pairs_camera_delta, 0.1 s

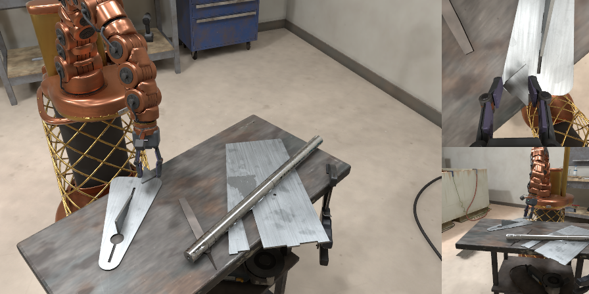R -211 73 1160, 1 93 36, -100 2 -3, 42. Camera 1612, 0 -80 -60

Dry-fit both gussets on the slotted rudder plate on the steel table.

position x=-48 y=+10 z=-4 rotation rx=+0.0 ry=-0.9 rz=-0.8 grip=-11
